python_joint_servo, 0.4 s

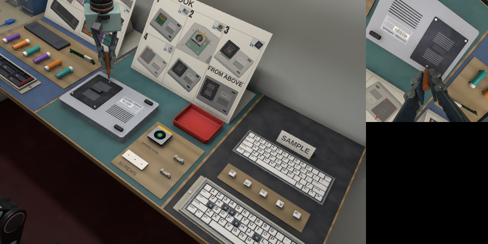R joints -20 44 -23 89 19 51 121, 578 43 108, -1 -1 -100, -78 63 0, 11. Torso joints 371. Base. Camera 21 -596 739, 59 35 -73, 59 -80 9
arm.servo_j([-0.355, 0.767, -0.394, 1.552, 0.329, 0.898, 2.105])
arm.gripper.move(0.011)
torso.move(0.371)
base.move(0.000, 0.000, 0.000)

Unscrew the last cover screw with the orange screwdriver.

arm.servo_j([-0.194, 0.734, -0.162, 1.568, 0.136, 0.856, 1.264])
arm.gripper.move(0.006)
